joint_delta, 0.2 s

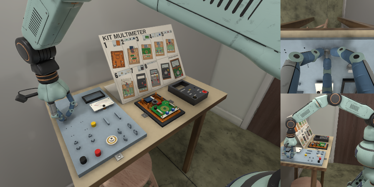R joints -28 57 65 -4 52 53, 548 306 25, 0 0 -100, 92 -39 0, 16, tips 0 -16 147, 14 8 147, -14 8 147. Torso joints 290. Camera 33 255 399, 73 -40 -55, -49 -87 -1

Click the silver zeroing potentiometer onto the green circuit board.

R500500500500500500493t500505500i495497500m505497500
